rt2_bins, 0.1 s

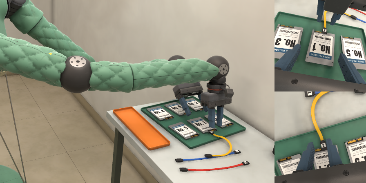R 1072 47 50, 18 -19 -97, -69 -72 1, 26. L 995 124 49, 57 -55 -61, -69 -72 0, 82. Camera 1023 -1119 671, -20 88 -42, 96 26 10

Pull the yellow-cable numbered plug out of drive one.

0 128 128 128 128 128 128 194 129 128 128 128 128 128 65
